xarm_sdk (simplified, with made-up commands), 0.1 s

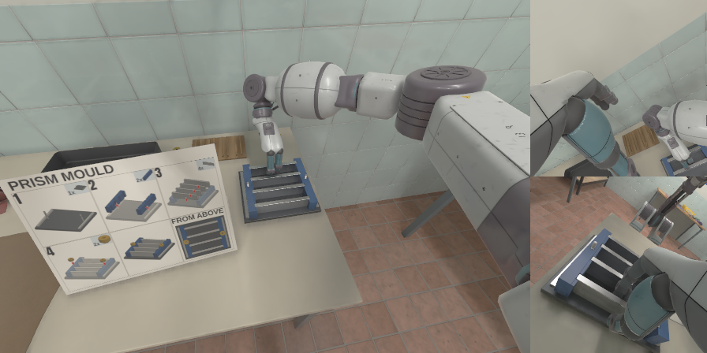R 703 -141 46, -4 1 -100, -100 3 4, 24, tips 22 35 153, 30 80 155, 6 79 154. L 666 -72 588, 0 0 -100, -100 0 0, 119, tips 22 14 152, 30 -130 154, 6 -130 154. Base. Head -11 49. Camera 204 -16 576, 65 -13 -75, -20 -98 0
right.set_servo_cartesian([703.2, -140.8, 46.4, 177.6, 0.7, -91.7])
right.set_gripper_position(171)
right.move_thumb(21.6, 35.2, 152.9)
right.move_index(29.8, 79.9, 154.5)
right.move_middle(6.0, 79.2, 154.1)
left.set_servo_cartesian([665.7, -72.1, 587.5, -179.9, 0.0, -90.0])
left.set_gripper_position(850)
left.move_thumb(21.5, 13.6, 151.9)
left.move_index(29.9, -129.6, 153.6)
left.move_middle(5.8, -130.1, 154.5)
base.move(0.0, 0.0, 0.0)
head.move(-11.4, 48.8)

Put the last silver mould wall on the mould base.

right.set_servo_cartesian([699.1, -140.3, 45.3, 178.0, 0.3, -91.5])
right.set_gripper_position(214)
right.move_thumb(21.8, 35.1, 152.9)
right.move_index(29.8, 80.0, 154.5)
right.move_middle(5.2, 92.3, 157.3)
left.set_servo_cartesian([664.3, -72.0, 588.4, -179.9, 0.0, -90.0])
base.move(0.1, 0.1, 0.0)
head.move(-11.4, 48.9)
